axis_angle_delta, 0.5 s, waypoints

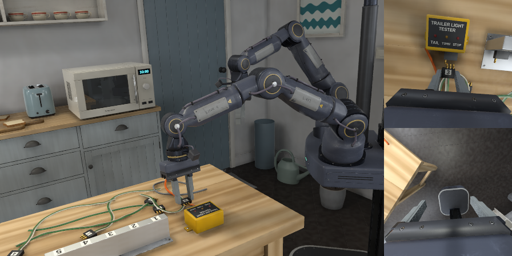R 441 61 166, 0 0 -100, 0 -100 0, 110. L 549 541 46, -10 10 -99, 70 72 0, 32. Camera 255 1403 522, 27 -92 -28, -96 -27 -7

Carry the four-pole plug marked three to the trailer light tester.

right position: 0.0 0.0 0.0; rotation: 0.63 -0.77 0.02 0.1
left position: -0.2 0.2 -0.6; rotation: -0.50 -0.86 0.00 0.1; gripper: 0.0
